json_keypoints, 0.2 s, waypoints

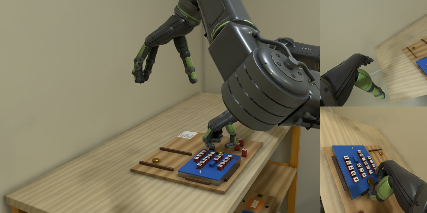R 419 -106 52, 2 6 -100, 89 45 5, 19, tips 17 23 107, 17 71 108, 6 44 74, -10 41 65, -21 39 59. L 442 253 369, 0 0 -100, -100 0 0, 96, tips 15 12 123, 21 -106 124, 4 -106 125, -13 -107 122, -28 -104 102. Base. Camera 147 936 515, 40 -87 -27, -91 -41 -5
{"right": {"points": [416.4, -113.8, 171.7, 401.8, -115.3, 51.0, 436.7, -97.7, 52.9], "thumb": [16.5, 22.9, 106.7], "index": [17.0, 70.7, 107.8], "middle": [6.4, 43.5, 74.2], "ring": [-10.0, 40.7, 65.3], "little": [-21.4, 39.2, 59.5]}, "left": {"points": [442.4, 252.4, 489.5, 384.2, 252.6, 369.6, 500.2, 252.6, 369.4], "thumb": [15.0, 12.0, 123.1], "index": [21.1, -105.6, 124.2], "middle": [4.0, -106.2, 125.3], "ring": [-12.6, -106.9, 121.5], "little": [-28.2, -104.4, 102.2]}, "base": [0.0, 0.0, 0.000]}

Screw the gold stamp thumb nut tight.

{"right": {"points": [417.5, -104.3, 171.5, 399.3, -109.8, 51.4, 437.6, -99.3, 51.6], "thumb": [16.7, 22.8, 107.2], "index": [17.0, 70.4, 108.0], "middle": [6.4, 43.7, 73.3], "ring": [-10.2, 40.4, 65.3], "little": [-20.8, 39.7, 58.6]}, "left": {"points": [442.4, 253.8, 488.6, 384.3, 253.9, 368.6, 500.3, 253.9, 368.5]}, "base": [0.0, -0.1, 0.000]}
